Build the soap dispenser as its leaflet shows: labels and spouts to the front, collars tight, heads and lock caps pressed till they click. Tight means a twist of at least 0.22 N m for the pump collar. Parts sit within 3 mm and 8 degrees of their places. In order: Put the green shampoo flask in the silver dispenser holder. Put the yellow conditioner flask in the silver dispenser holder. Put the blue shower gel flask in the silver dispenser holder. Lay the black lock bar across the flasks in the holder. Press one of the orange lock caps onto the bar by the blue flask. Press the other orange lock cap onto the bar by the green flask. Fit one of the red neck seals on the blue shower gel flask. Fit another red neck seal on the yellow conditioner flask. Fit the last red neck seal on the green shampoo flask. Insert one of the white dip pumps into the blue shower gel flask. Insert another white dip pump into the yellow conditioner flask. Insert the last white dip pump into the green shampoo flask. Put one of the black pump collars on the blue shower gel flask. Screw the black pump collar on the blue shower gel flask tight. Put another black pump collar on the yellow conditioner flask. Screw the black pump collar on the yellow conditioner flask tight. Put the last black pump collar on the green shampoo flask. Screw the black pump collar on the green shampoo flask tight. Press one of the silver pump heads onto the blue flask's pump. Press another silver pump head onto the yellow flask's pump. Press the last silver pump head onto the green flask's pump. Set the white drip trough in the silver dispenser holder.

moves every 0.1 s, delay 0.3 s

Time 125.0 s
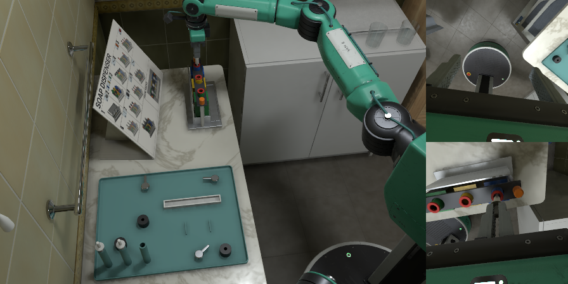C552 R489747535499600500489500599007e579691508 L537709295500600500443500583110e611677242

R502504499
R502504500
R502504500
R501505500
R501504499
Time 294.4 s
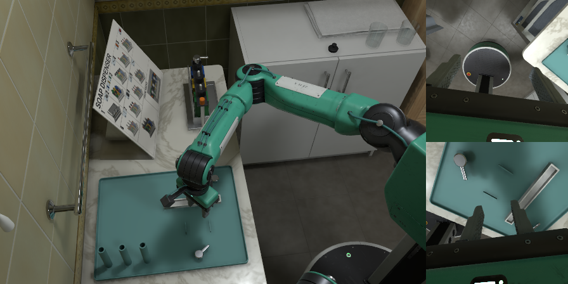C552 R492768388501600502423500564044e530727468 L537709295500600500444500583110e611676242

R502519481499496501500
R501511493499498501500
R502504498
hold
hold
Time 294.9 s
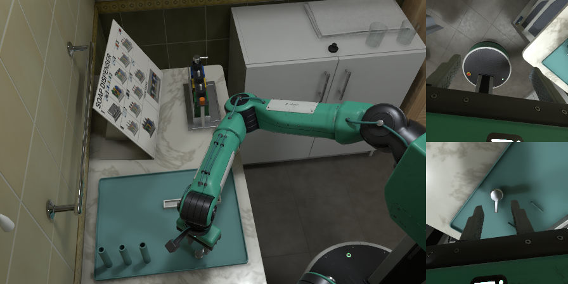C552 R492780370500600500416500555044e526736456 L537709295500600500443500583110e611676242

R500507500500501500500
R499515500500502500500
R500521500
R500522500500501500500
R501519500
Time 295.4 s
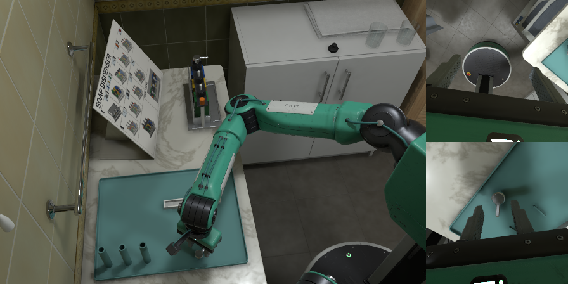C552 R492783370500600500417500555044e527737456 L537709295500600500444500583110e611676242

R501513500
R501505500
R502501500
hold
R501499500500500500471
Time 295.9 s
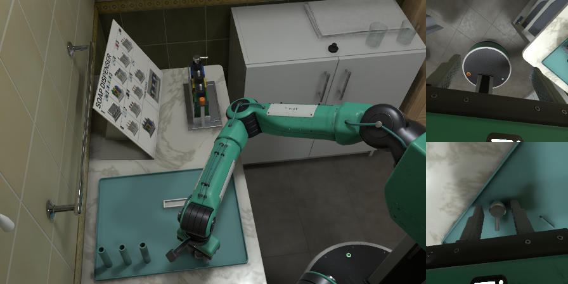C552 R491792370500600500417500556044e528740456 L537709295500600500444500583110e611676242

hold
hold
hold
hold
hold
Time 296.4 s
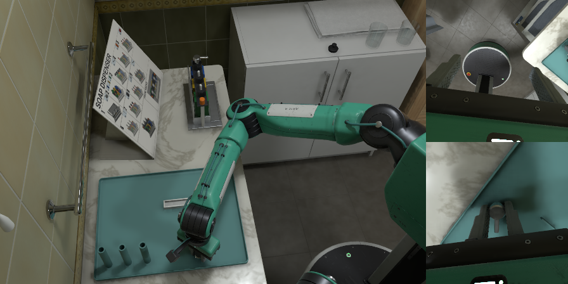C552 R491792370500600500417500556025e528740456 L537709295500600500444500583110e611676242

R502488503
R501478508500501500500
R501471523500503500500e502481519
R501472538500504500500e508475532
R501472548500505500500e513471538
R501474551501506500500
R500475553501506500500
